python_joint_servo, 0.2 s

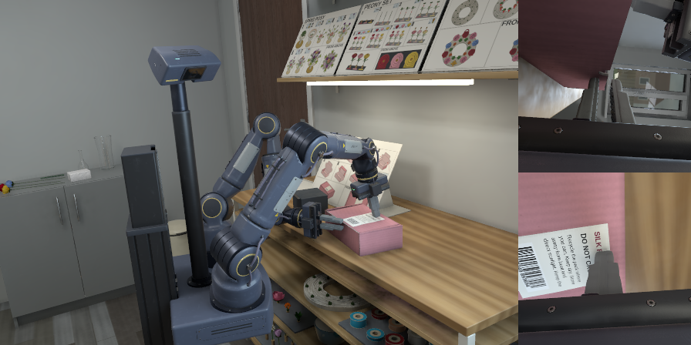R joints -20 39 11 76 -33 66 -54, 552 -36 89, 21 1 -98, 98 6 21, 0. L joints -19 42 -5 139 148 77 -101, 421 -39 72, 66 -75 -1, 0 0 100, 13. Torso joints 359. Base. Camera -84 -1265 579, 20 95 -24, 97 -23 -8
right.servo_j([-0.341, 0.687, 0.197, 1.332, -0.573, 1.157, -0.934])
right.gripper.move(0.000)
left.servo_j([-0.333, 0.726, -0.083, 2.428, 2.578, 1.343, -1.765])
left.gripper.move(0.013)
torso.move(0.359)
base.move(0.000, 0.000, 0.000)

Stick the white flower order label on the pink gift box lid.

right.servo_j([-0.346, 0.663, 0.196, 1.380, -0.573, 1.143, -0.916])
left.servo_j([-0.334, 0.725, -0.083, 2.427, 2.583, 1.343, -1.766])
